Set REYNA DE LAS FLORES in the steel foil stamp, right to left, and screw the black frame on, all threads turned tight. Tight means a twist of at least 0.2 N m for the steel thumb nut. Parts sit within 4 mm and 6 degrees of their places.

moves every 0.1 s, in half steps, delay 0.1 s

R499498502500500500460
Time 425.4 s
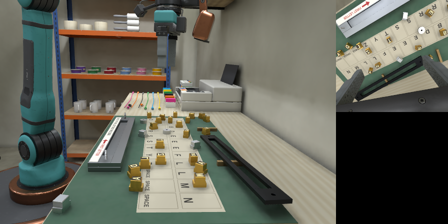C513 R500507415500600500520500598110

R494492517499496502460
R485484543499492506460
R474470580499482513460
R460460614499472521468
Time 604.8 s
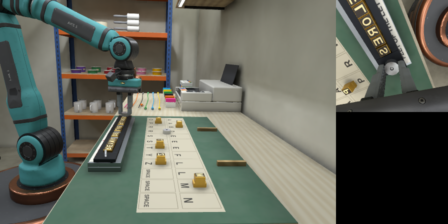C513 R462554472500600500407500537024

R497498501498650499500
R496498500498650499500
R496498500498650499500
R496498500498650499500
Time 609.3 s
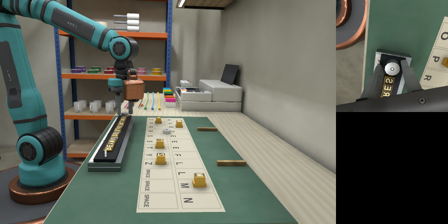C513 R462554472500600500584501554034

R499498502501352498500
R497498501501350498500
R497498501500352500500
R497498501500352500500
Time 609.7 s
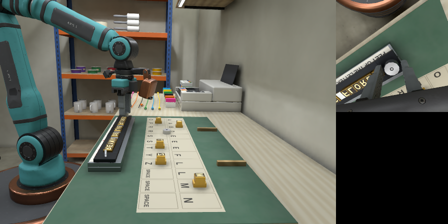C513 R462554472500600500510500600034

R498500499500352500500
R498498499500352500500
R498498499500350500500
R499498502500352500500
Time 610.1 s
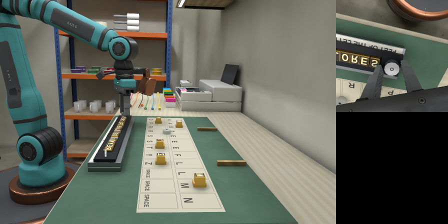C513 R462554472500600500443500582034

R499498502500352500500
R499498502500352500500
R498498499499352502500
R498498499499350502500
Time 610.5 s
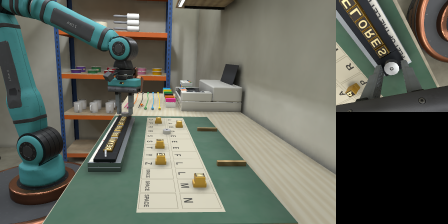C513 R462554472501600500401501516034

R498498499499350502500
R499498502500368500500
R499498502500410500500
hold
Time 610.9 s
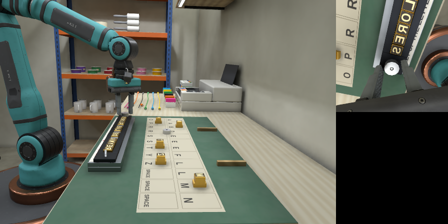C513 R462554472500600500418500443034

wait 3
R498498499500500500500
hold
hold
R497498501500500500482
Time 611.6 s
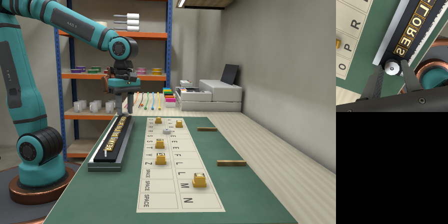C513 R462554472500600500426500432034

hold
hold
hold
R497498501500516500500
